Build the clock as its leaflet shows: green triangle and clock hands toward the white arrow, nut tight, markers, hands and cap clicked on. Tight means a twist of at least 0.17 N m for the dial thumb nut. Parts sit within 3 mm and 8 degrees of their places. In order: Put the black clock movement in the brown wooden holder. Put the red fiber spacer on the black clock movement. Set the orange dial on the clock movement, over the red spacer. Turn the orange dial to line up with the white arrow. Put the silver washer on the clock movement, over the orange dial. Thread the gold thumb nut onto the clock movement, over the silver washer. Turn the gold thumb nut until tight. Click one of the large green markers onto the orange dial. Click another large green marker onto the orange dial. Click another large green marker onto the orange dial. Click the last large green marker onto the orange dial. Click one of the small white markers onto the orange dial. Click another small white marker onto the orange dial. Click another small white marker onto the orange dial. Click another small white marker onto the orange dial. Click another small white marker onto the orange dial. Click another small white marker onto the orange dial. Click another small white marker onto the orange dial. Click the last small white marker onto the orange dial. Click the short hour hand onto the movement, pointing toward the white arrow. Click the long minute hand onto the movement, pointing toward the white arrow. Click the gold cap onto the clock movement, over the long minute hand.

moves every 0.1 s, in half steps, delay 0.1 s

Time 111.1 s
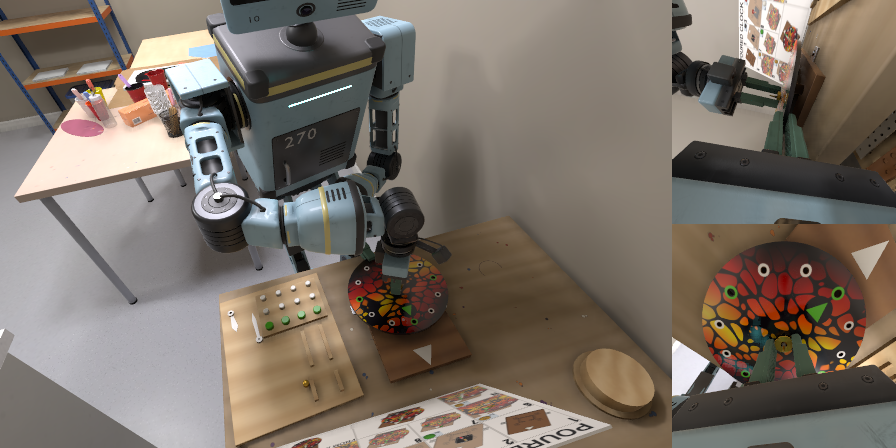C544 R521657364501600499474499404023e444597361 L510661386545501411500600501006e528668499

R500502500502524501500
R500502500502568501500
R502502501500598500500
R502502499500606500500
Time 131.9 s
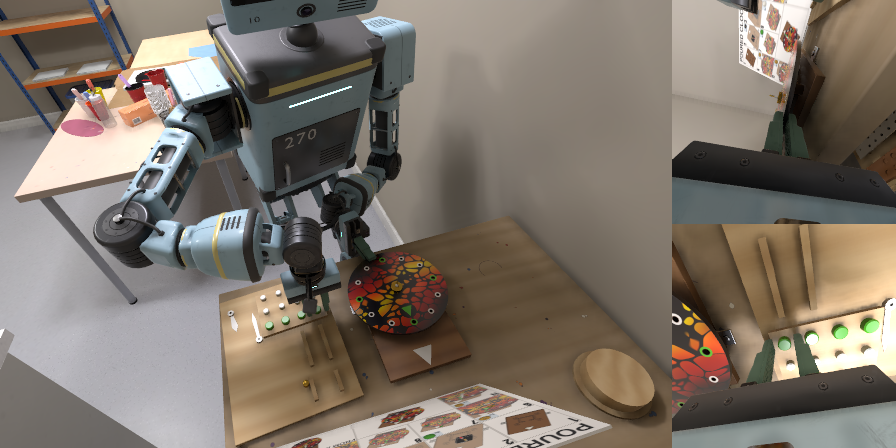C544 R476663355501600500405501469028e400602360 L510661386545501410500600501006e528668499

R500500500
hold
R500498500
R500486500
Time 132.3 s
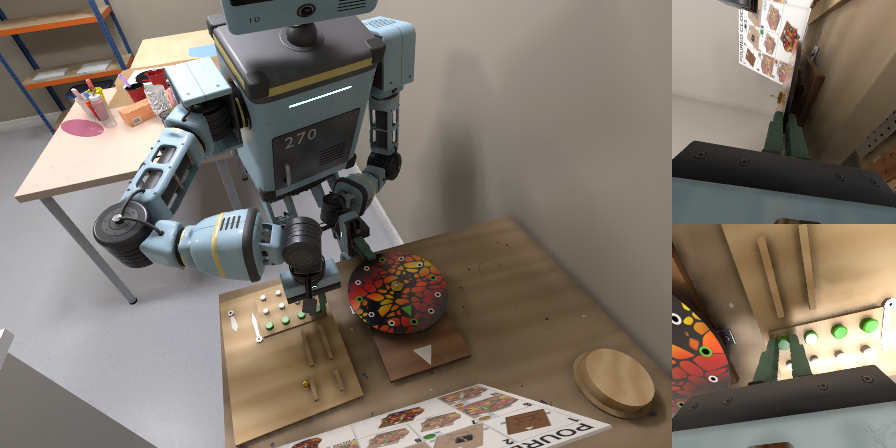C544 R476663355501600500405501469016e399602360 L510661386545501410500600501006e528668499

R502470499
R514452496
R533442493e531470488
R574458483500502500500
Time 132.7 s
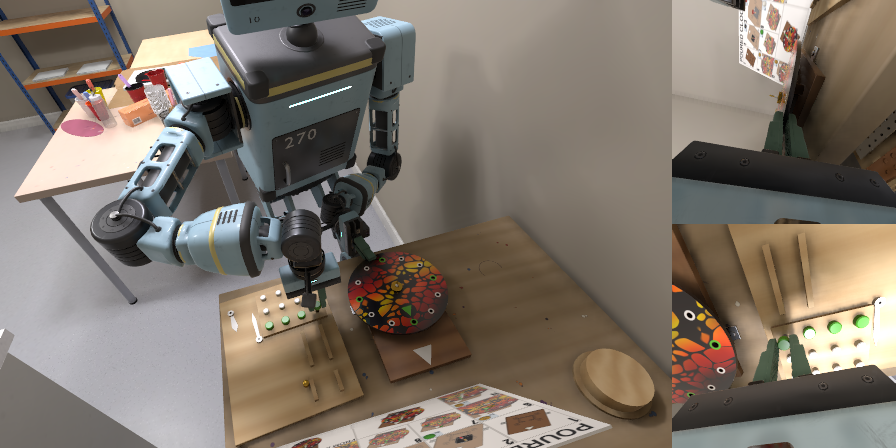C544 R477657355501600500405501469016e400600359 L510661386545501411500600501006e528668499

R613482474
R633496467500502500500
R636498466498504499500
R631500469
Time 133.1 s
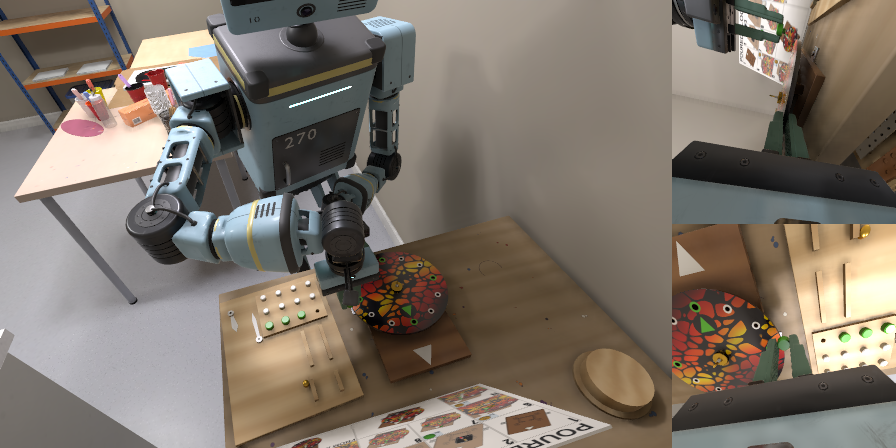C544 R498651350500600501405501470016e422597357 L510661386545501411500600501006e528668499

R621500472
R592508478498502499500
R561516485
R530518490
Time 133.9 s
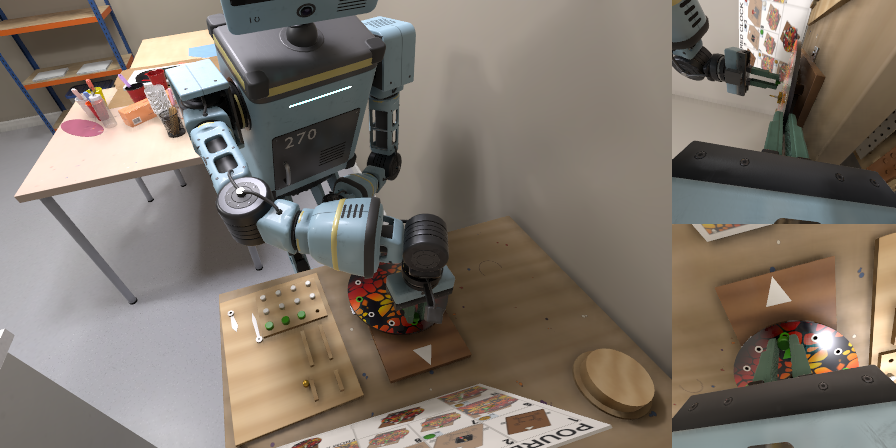C544 R527655343500600500404500472016e454597365 L510661386545501411500600501006e528668499

R500502500
hold
hold
hold
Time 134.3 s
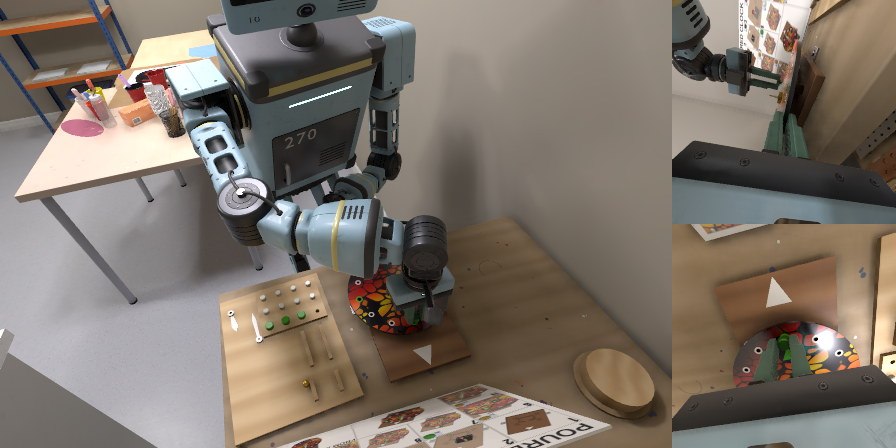C544 R527655343500600500404500472016e454598365 L510661386545501411500600501006e528668499

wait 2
R499502498
R499504498
R498508499
R500508500
R500508500
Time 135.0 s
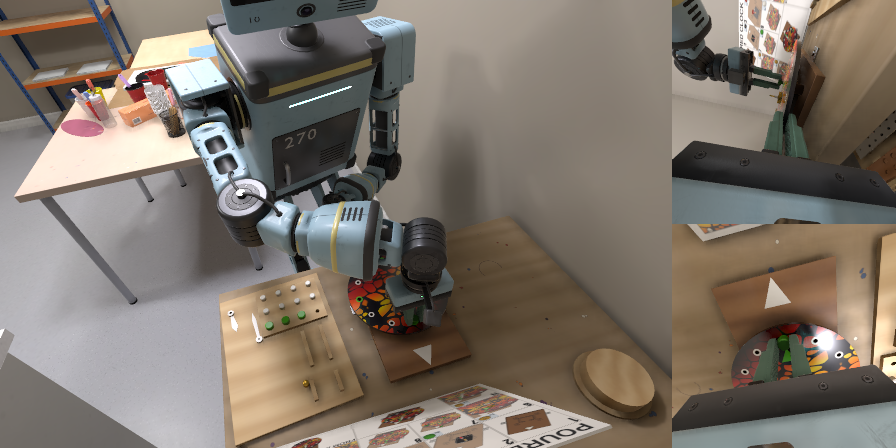C544 R527657343500600500404500472016e453598365 L510661386545501411500600501006e528668499

R500506500
R500504500
hold
hold
R500512500
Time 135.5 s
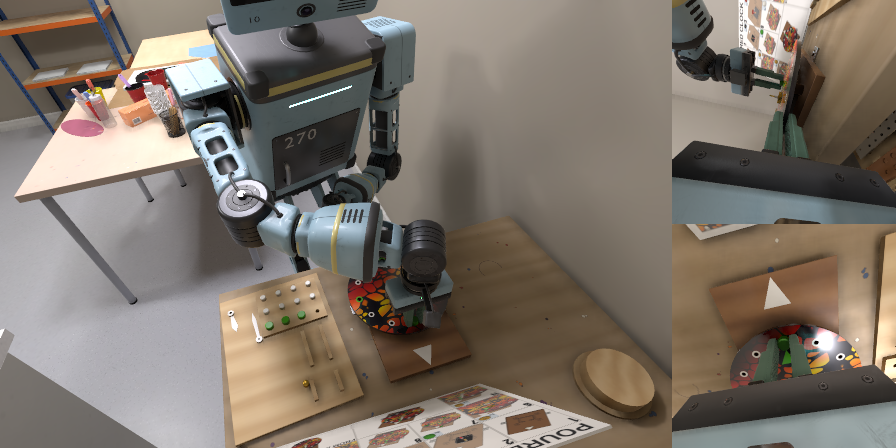C544 R527658343500600500404500472016e453599365 L510661386545501411500600501006e528668499

R500520500
R500520500
R500518500500500500500
R500506500
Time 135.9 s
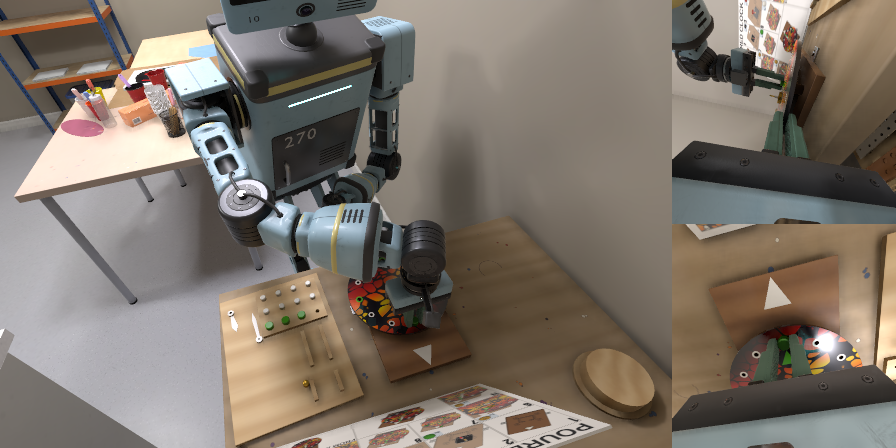C544 R527658343501600500404501472016e454599366 L510661386545501411500600501006e528668499

R500494500
R500492500
hold
hold
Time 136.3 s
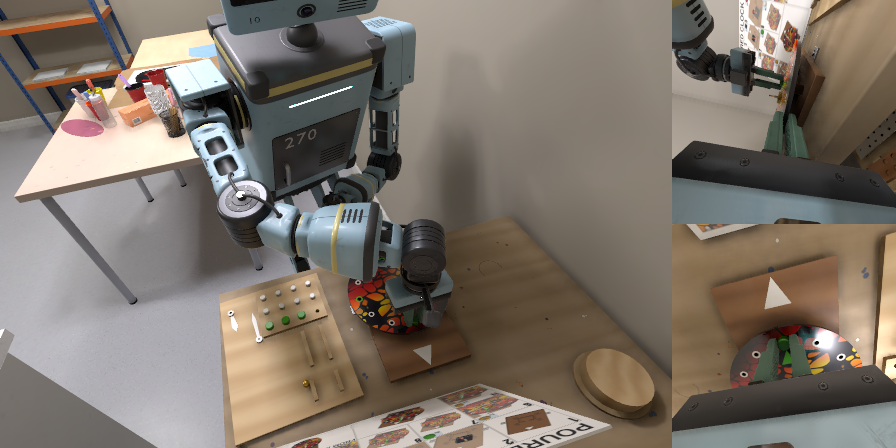C544 R527657343501600500404501472016e453599365 L510661386545501411500600500006e528668499

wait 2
R500502500 L500502500
R500504500500500500510
R500504500
hold
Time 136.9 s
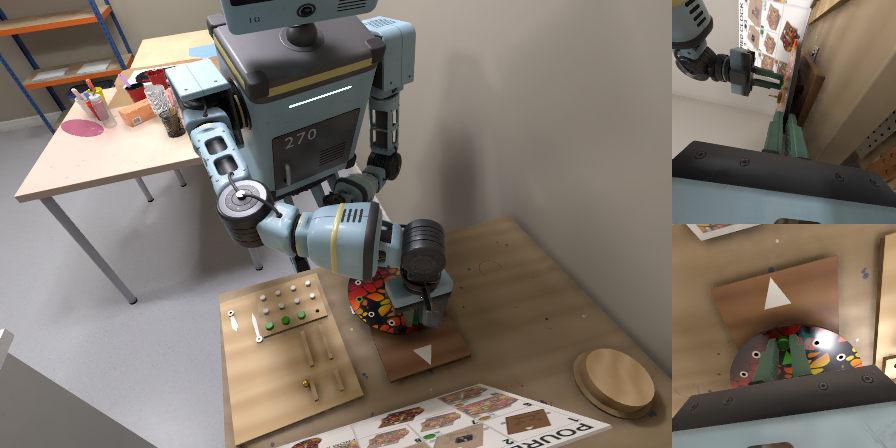C544 R527658343501600499404501472018e453599365 L510661386545501411500600501006e528668499

hold
R500500500
R500488500
R496474501
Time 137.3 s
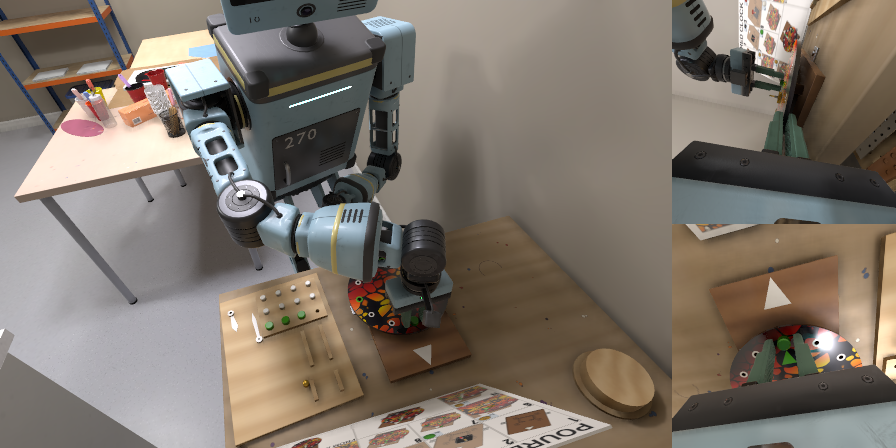C544 R527658343501600499404500472026e453599365 L510661386545501410500600501006e528668499

R476468503
R448470507
R413482511
R386494518502498501500
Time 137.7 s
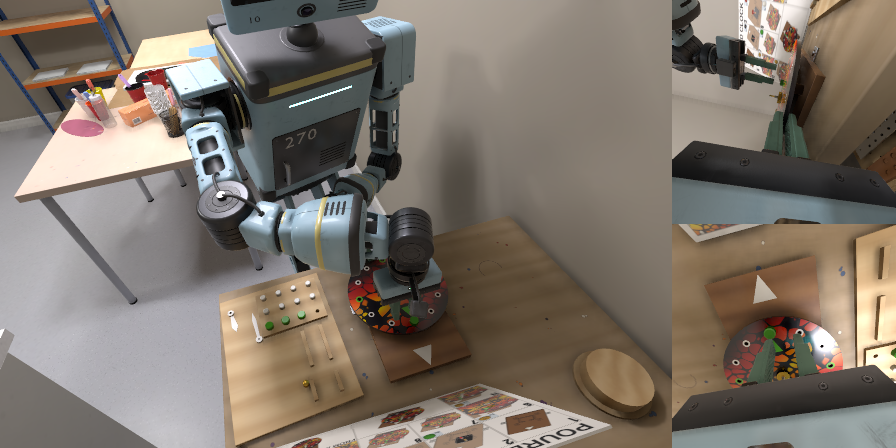C544 R519651344501600499404501472026e446596362 L510661386545501410500600501006e528668499

R373502520502496501500
R373502520
R373502520502498501500
R375502520502498501500
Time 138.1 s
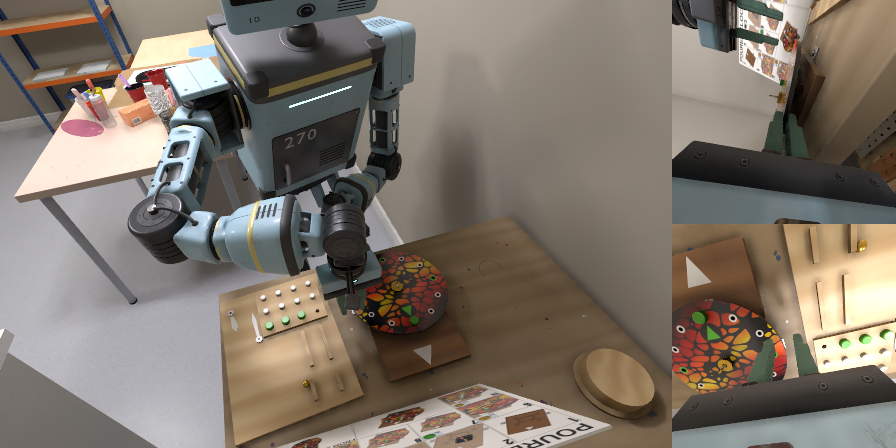C544 R493651348501600499404501470026e419597357 L510661386545501410500600501006e528668499

R385508520502498501500
R403514517502498501500
R436526510
R469536505
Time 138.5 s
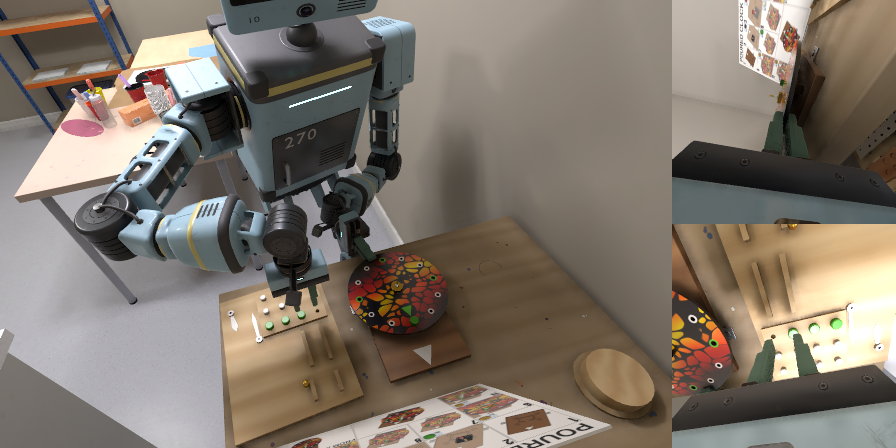C544 R470653352501600499405501469026e395597360 L510661386545501410500600501006e528668499

R491532502
R498520499
R500510500
R502508501
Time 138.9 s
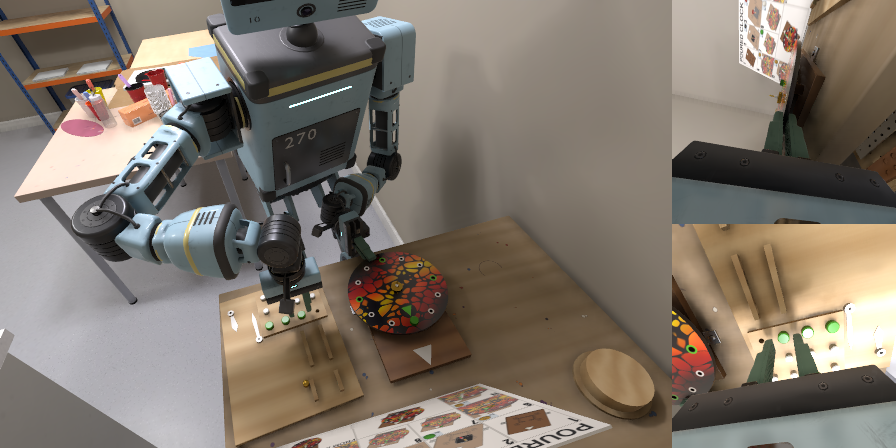C544 R467658352501600499405501469026e391599362 L510661386545501411500600501006e528668499

hold
hold
hold
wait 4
R500516500
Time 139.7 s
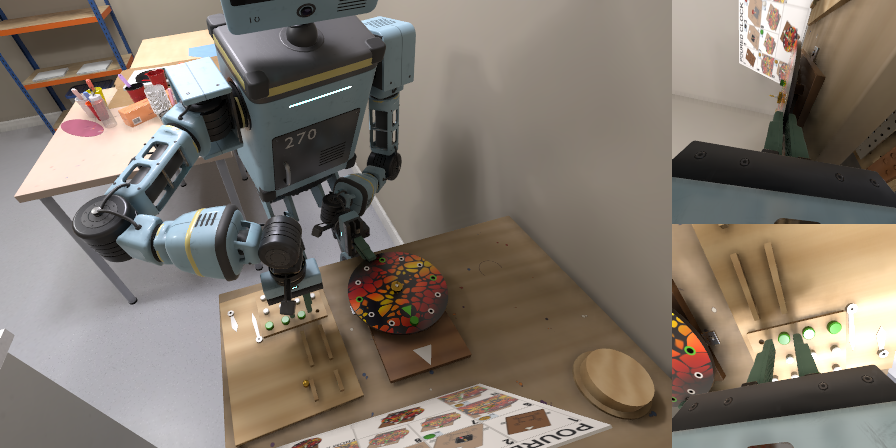C544 R468659352501600499405501469026e391599362 L510661386545501411500600501006e528668499

R500528500
R499522502
R500506500500500500481
hold
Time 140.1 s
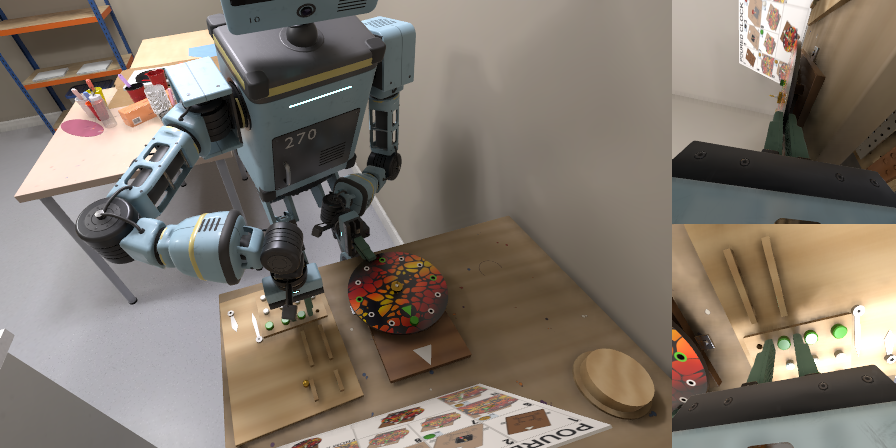C544 R468663352501600499405501469026e391601362 L510661386545501411500600501006e528668499

hold
hold
R500498500
R500486500
R502472501
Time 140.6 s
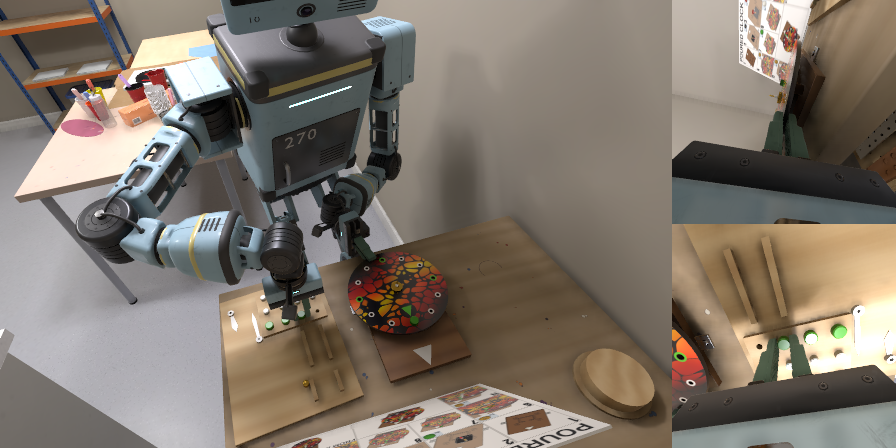C544 R468663352501600499405501469016e391601362 L510661386545501411500600501006e528668499

R510454501
R526444504e524474489
R565458512500502500500
R601480518500504500500
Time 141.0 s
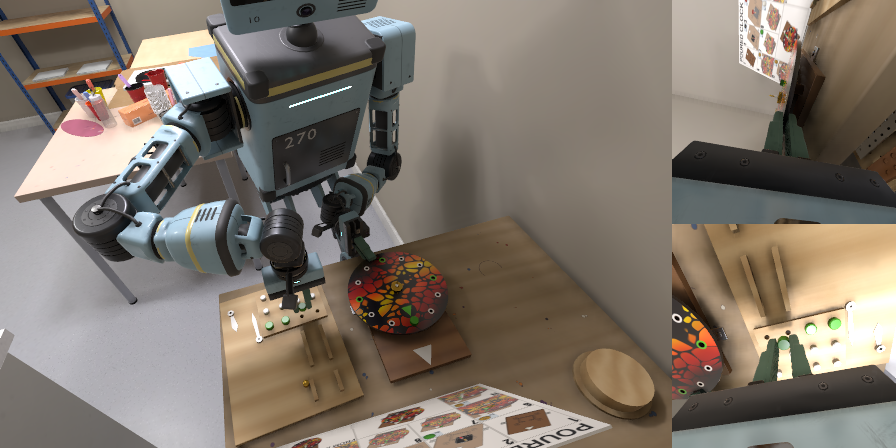C544 R470654353501600499405501469016e393597361 L510661386545501411500600501006e528668499

R615496520499504502500
R611500519500504500500
R583506515
R550514509
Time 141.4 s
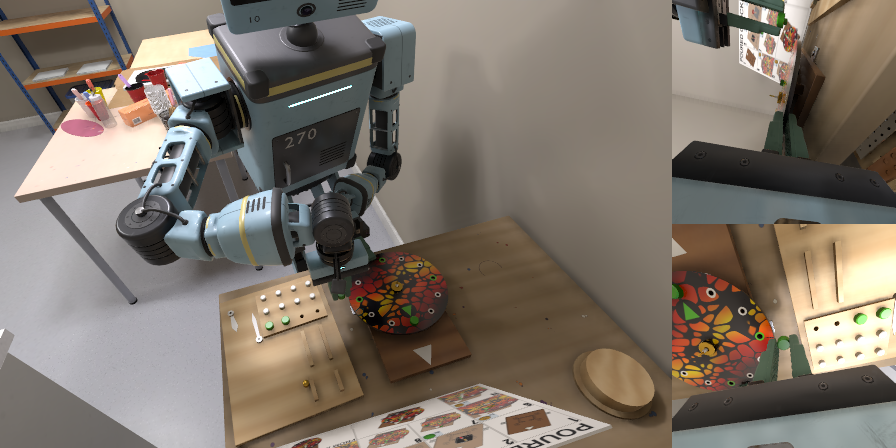C544 R493651357500600500404500472016e416598357 L510661386545501411500600501006e528668499

R522518504
R506516500498502499500
R500512500
R500508500
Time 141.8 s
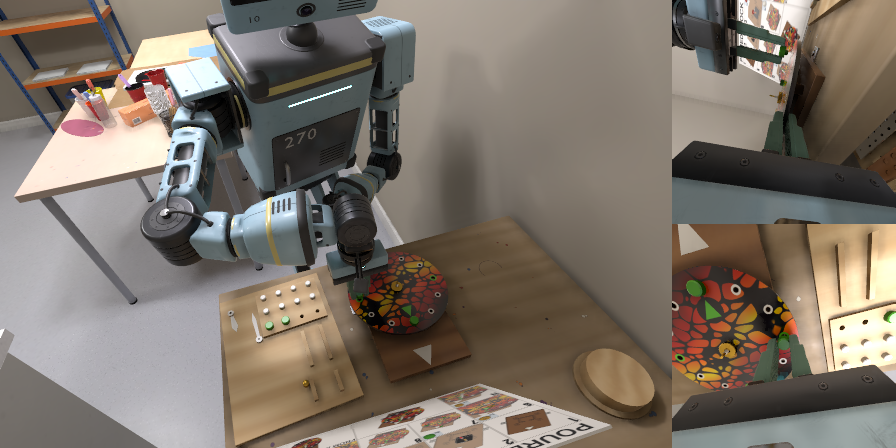C544 R500654358501600499404500473016e423600358 L510661386545501411500600501006e528668499

hold
hold
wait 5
R500504500
R501506498
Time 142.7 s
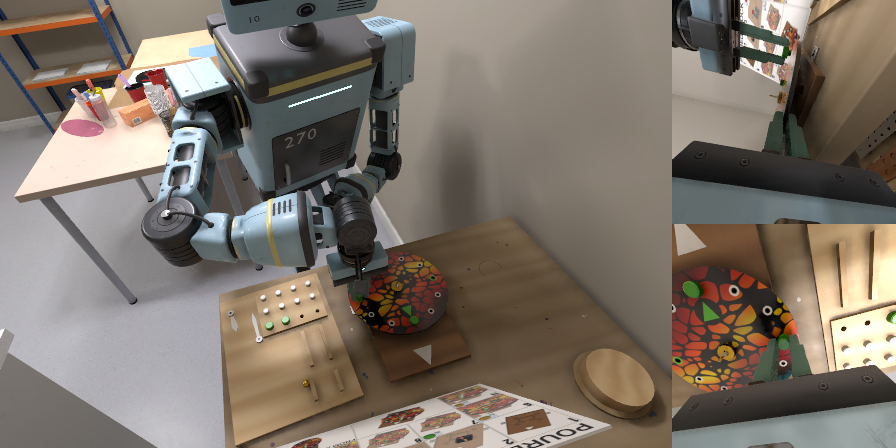C544 R500655358501600499404501473016e423600358 L510661386545501411500600501006e528668499

R499508498
R500506500
R500508500
R500508500
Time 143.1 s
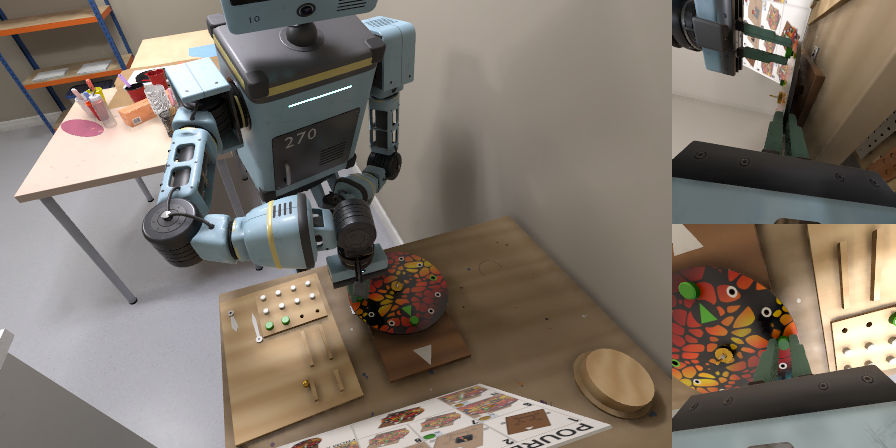C544 R500657358501600499404501473016e423601358 L510661386545501411500600501006e528668499

hold
hold
R500512500
R500520500
R500522500
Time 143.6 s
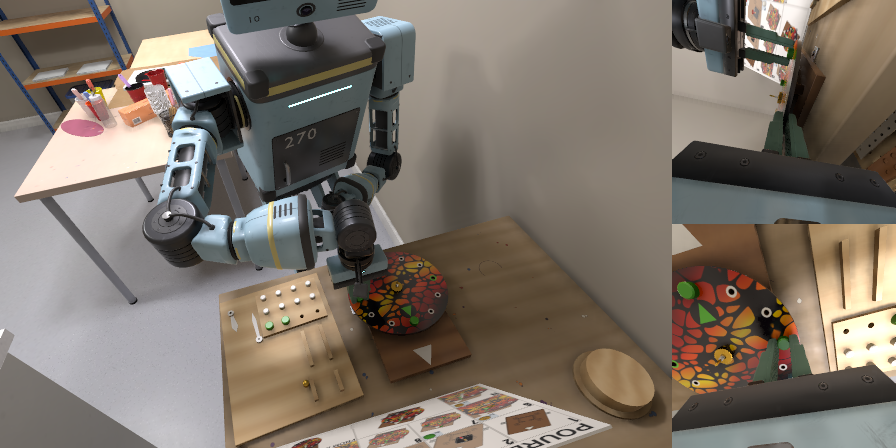C544 R500658358501600499404501473016e423601358 L510661386545501411500600501006e528668499

R500518500
R500508500
R500498500
R500496500
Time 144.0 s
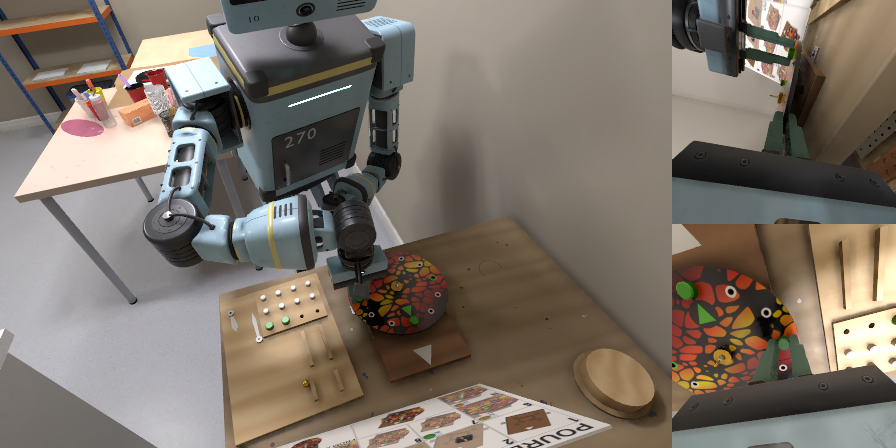C544 R500658358501600499404500473016e423602358 L510661386545501411500600501006e528668499

hold
R500496500
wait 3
R500500500
R500504500500498500510
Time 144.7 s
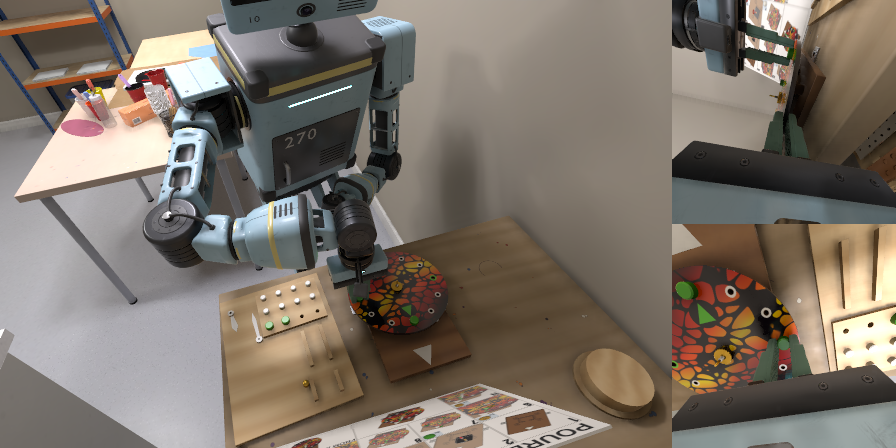C544 R500657358501600499404500473016e423601358 L510661386545501411500600501006e528668499

hold
hold
hold
R500500500
R500488500
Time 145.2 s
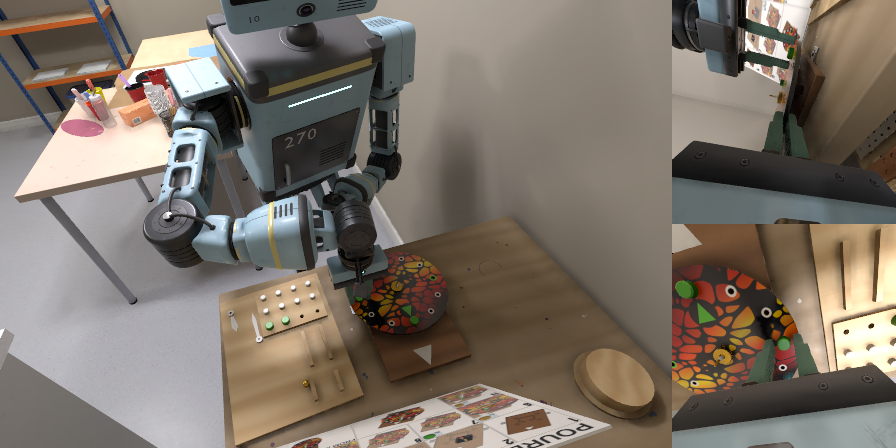C544 R500658358501600499404500472026e423601358 L510661386545501411500600501006e528668499

R496474499
R479468494
R455470489
R424482483502498501500
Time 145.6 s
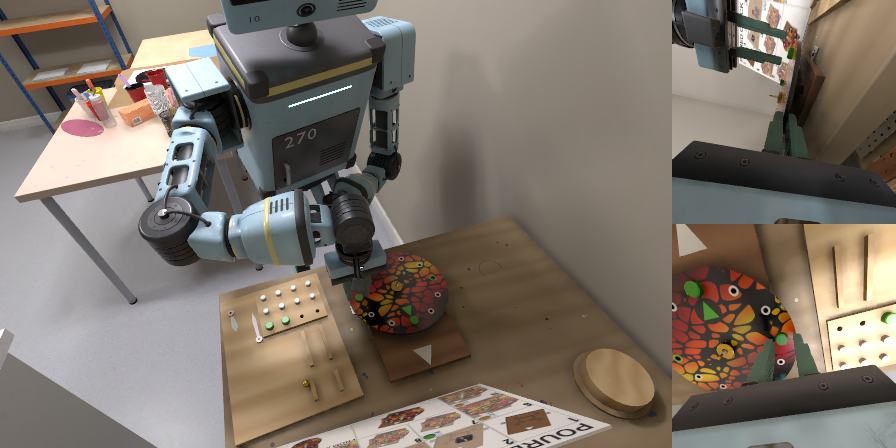C544 R498653357501600499404500472026e421599358 L510661386545501411500600501006e528668499

R398494479
R384502475500498500500
R384502475500496500500e387484522
R398506479502496501500
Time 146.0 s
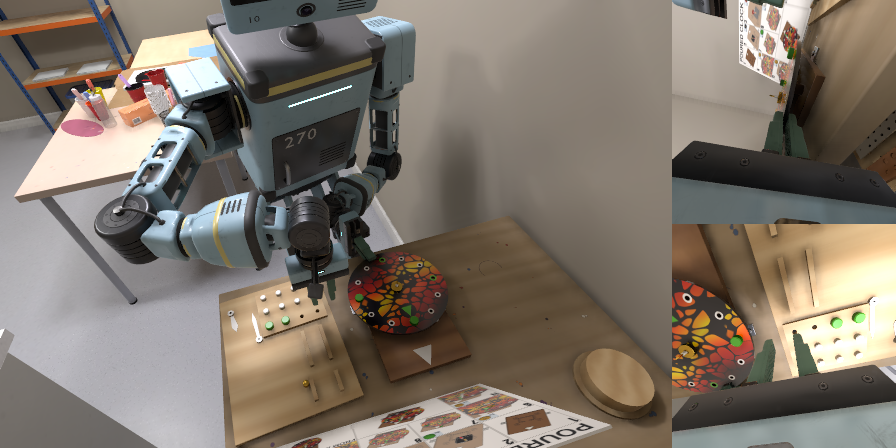C544 R478651353501600499404501471026e401597359 L510661386545501410500600501006e528668499

R417514483
R449528489
R477532493
R494528498
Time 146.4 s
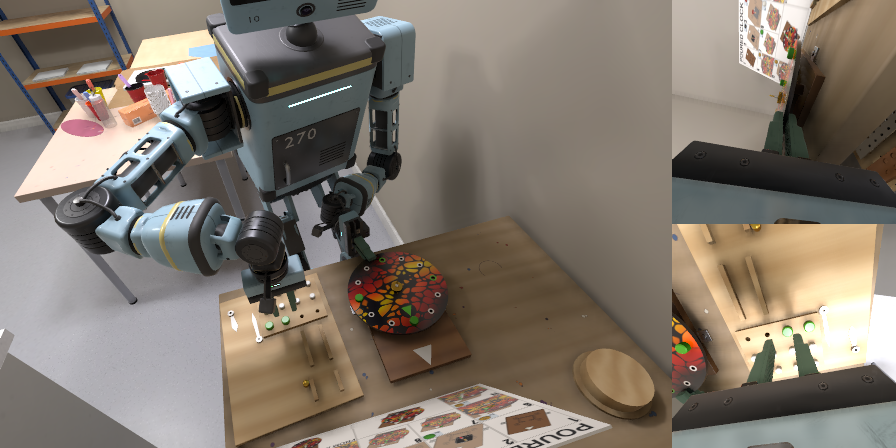C544 R460654349501600499405501469026e384596364 L510661386545501411500600501006e528668499

R500520500
R500512500
R500508500
hold
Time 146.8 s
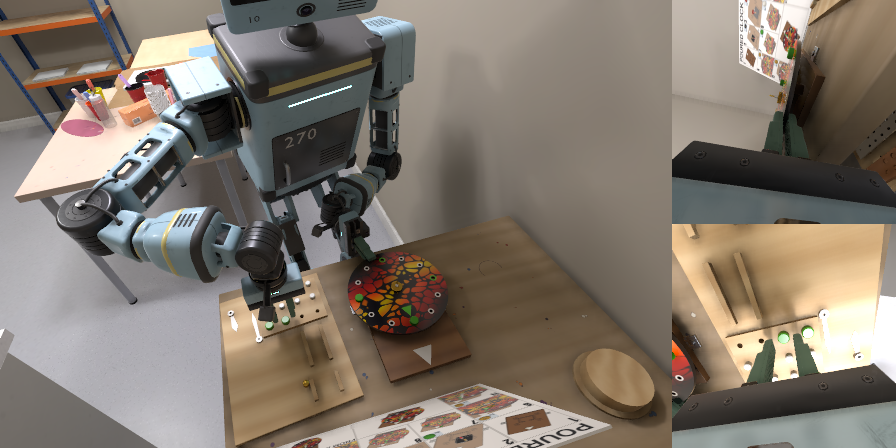C544 R459659349501600500405501469026e384598364 L510661386545501411500600501006e528668499

hold
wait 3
R500500500500498500500
hold
hold
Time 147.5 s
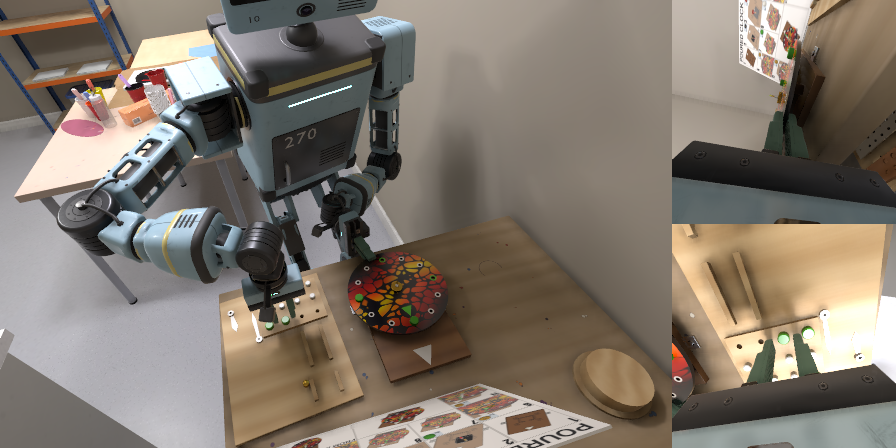C544 R459659349501600500405500469026e384598364 L510661386545501411500600501006e528668499

R500514500
R500528500
R502522501
R500508500500500500481
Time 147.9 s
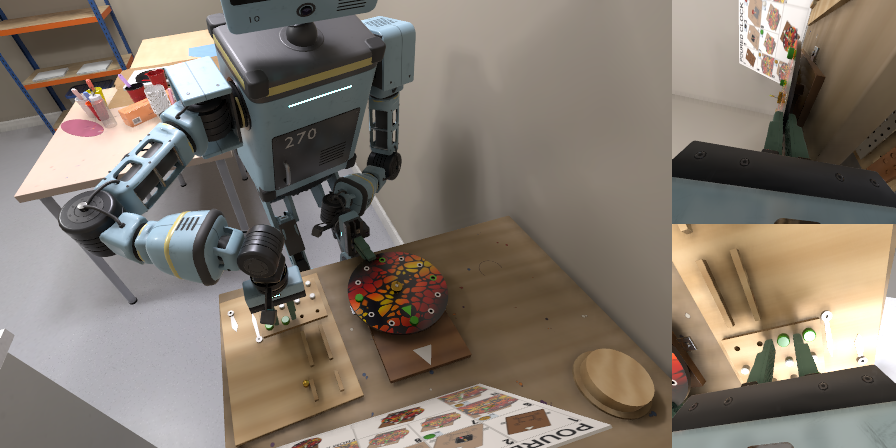C544 R459662349501600500405501468026e384599365 L510661386545501411500600501006e528668499

hold
hold
hold
R500498500
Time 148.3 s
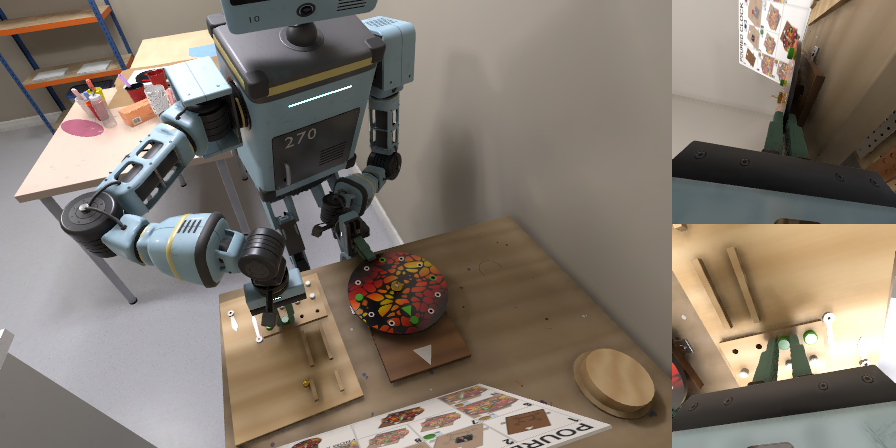C544 R459663349501600500405501468016e384599365 L510661386545501411500600501006e528668499

R500486500
R504472501
R513454506500498500500
R529442515500492500500
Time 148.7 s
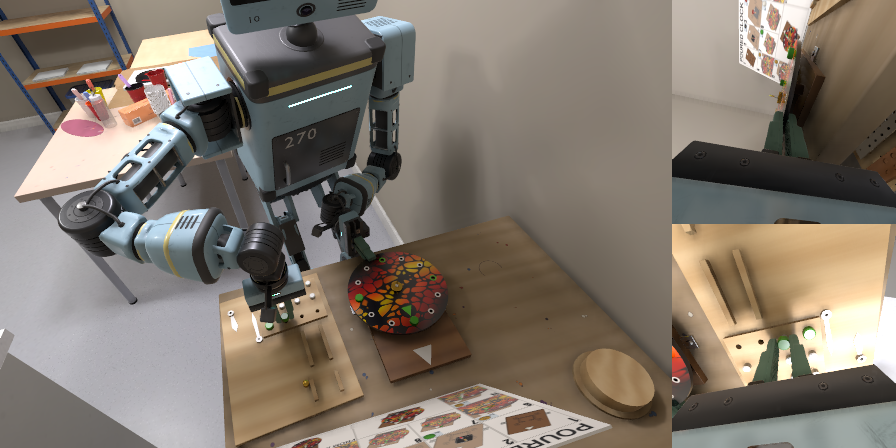C544 R459659350501600500405501468016e384598364 L510661386545501411500600501006e528668499

R561458539500476500500
R595482560500462500500e586498470
R612496572499456502500
R616498573500456500500
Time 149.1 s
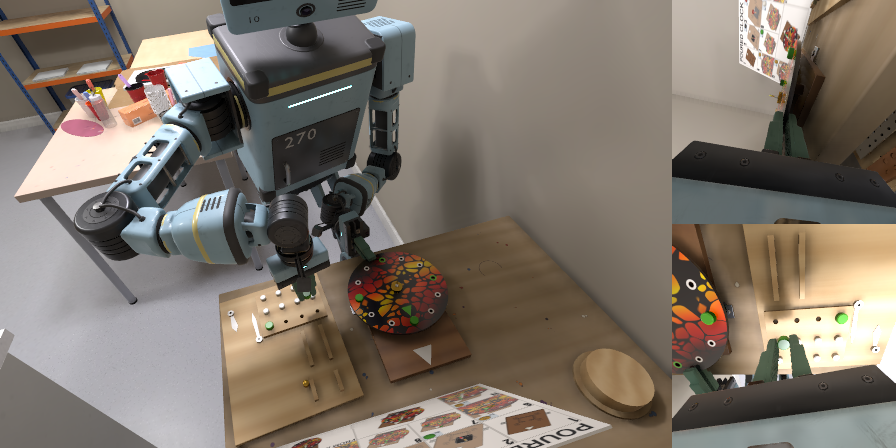C544 R475652359501600499414500450016e395597360 L510661386545501411500600501006e528668499

R616498573500456500500
R613500574500456500500
R612500572500458500500
R604502565501460498500
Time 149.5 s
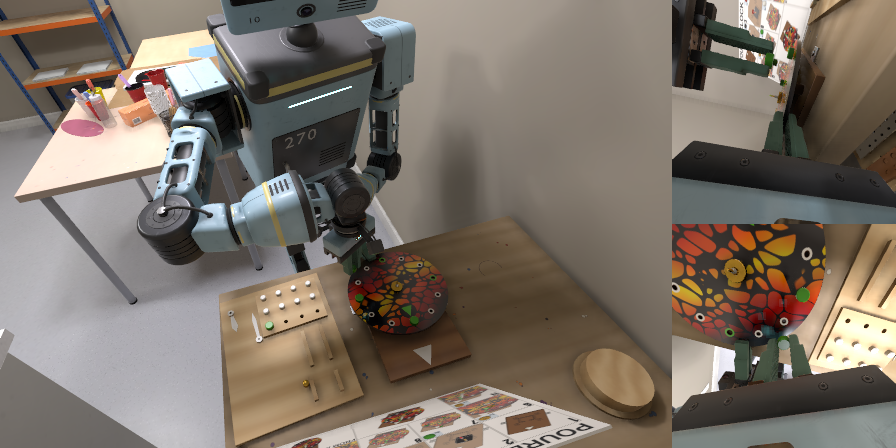C544 R500651375500600500435500424016e422598357 L510661386545501411500600501006e528668499

R577508550499470498500
R549514532499482498500
R523516513501492498500
R505516504
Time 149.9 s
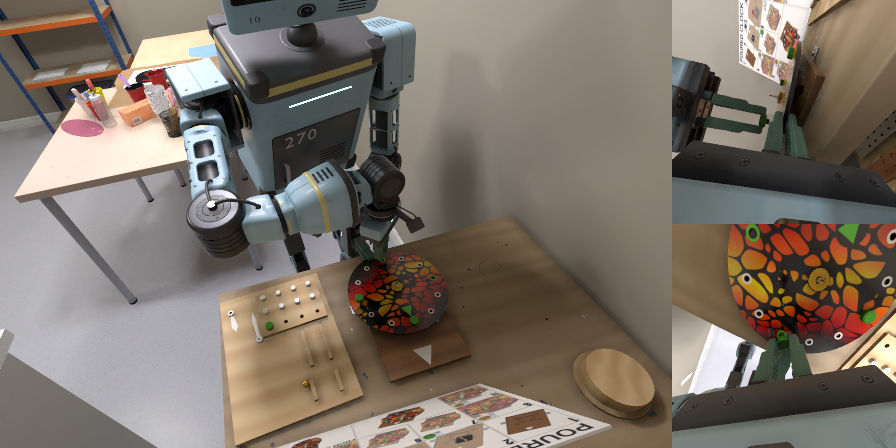C544 R515653385501600499451500413016e441600361 L510661386545501411500600501006e528668499

R498512499500500500500
R500508500
hold
hold
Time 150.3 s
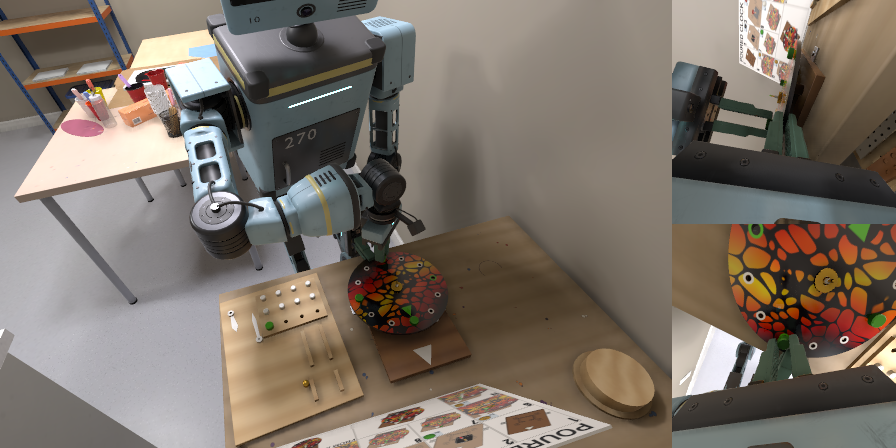C544 R515656385501600499451500413016e442601361 L510661386545501411500600501006e528668499

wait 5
R499502498
R499506498
R501508498
R501508498
R500508500
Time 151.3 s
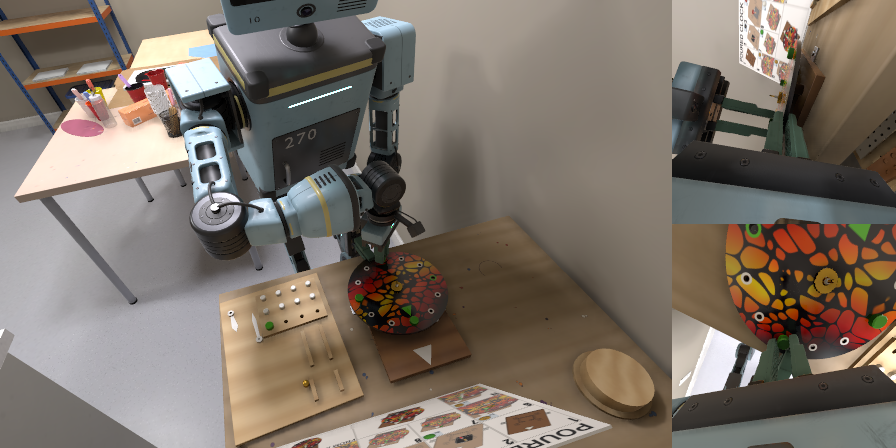C544 R515656385501600499451500413016e441602361 L510661386545501411500600501006e528668499

R500508500
hold
hold
R500512500
R500520500
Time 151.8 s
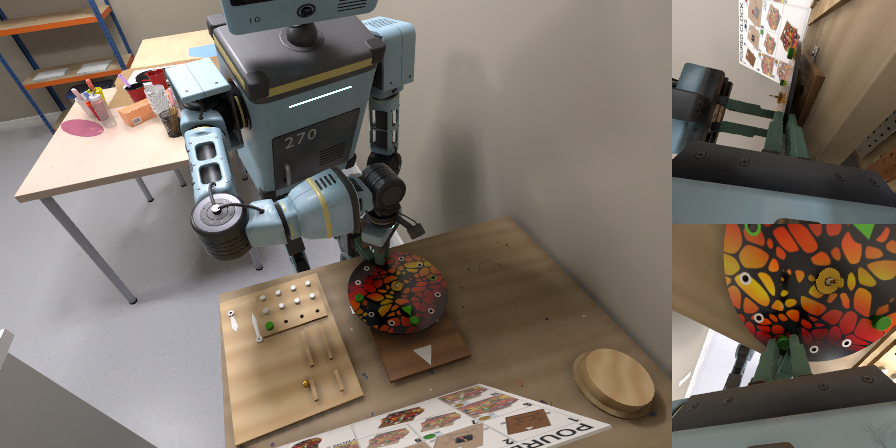C544 R515658385501600499451500413016e441602361 L510661386545501411500600501006e528668499

R500522500
R501518498
R501506498
R499496498
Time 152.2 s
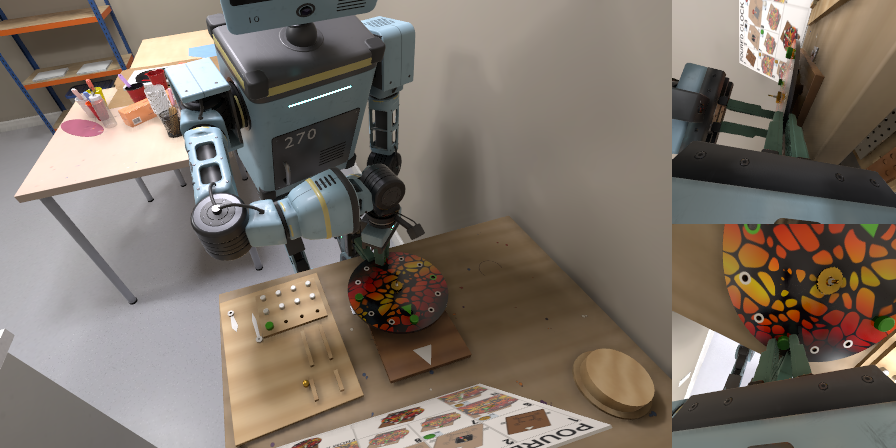C544 R515658385501600499451500413016e442603362 L510662386545500411500600500006e528668499

R501494498
hold
hold
R500498500
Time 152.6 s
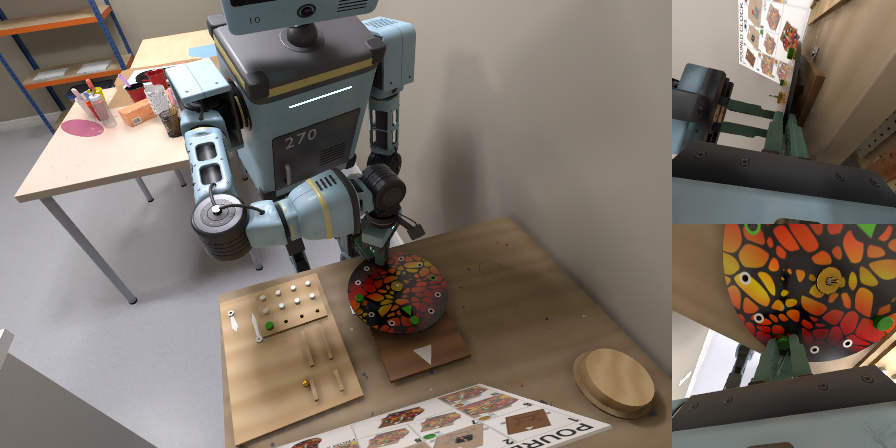C544 R515658385501600500451500413016e442602361 L510661386545501410500600501006e528668499

R500500500498500499510
hold
hold
hold
